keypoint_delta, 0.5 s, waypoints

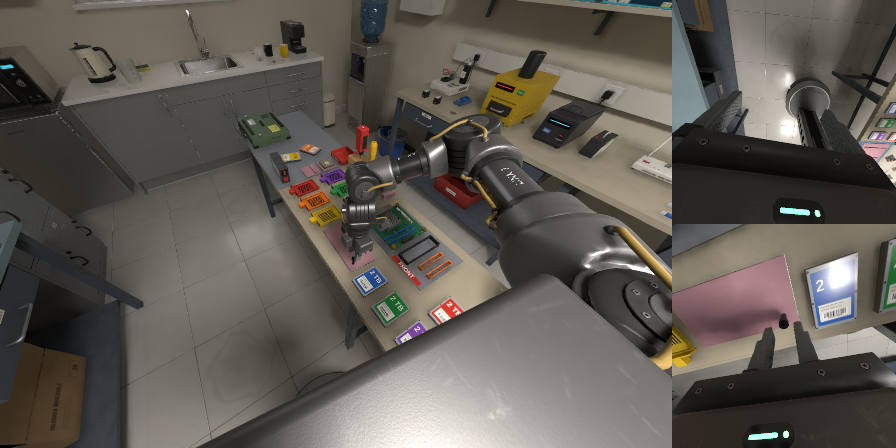R 61 626 399, 0 100 0, 46 0 -89, 28. L -549 262 156, 0 100 0, 92 0 39, 110. Base. Camera 699, 0 77 64, 100 0 0

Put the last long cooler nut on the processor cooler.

R500525500491499494510499507 L500500500
